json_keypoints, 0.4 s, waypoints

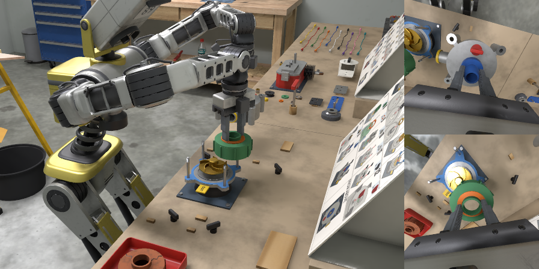R 432 -51 194, 0 0 -100, 58 81 0, 43. L 399 190 231, 0 0 -100, 10 99 0, 31. Base. Camera 665 -1103 728, -26 85 -45, 96 29 0
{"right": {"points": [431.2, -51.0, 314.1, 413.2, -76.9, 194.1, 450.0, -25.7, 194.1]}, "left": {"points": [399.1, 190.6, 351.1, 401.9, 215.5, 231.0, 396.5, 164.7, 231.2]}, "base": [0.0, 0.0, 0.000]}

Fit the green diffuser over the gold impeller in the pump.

{"right": {"points": [374.8, -47.8, 311.5, 359.2, -69.3, 191.6, 390.1, -26.3, 191.5]}, "left": {"points": [398.2, 190.4, 353.4, 400.6, 210.4, 233.3, 396.4, 169.5, 233.4]}, "base": [-0.2, 0.0, 0.000]}
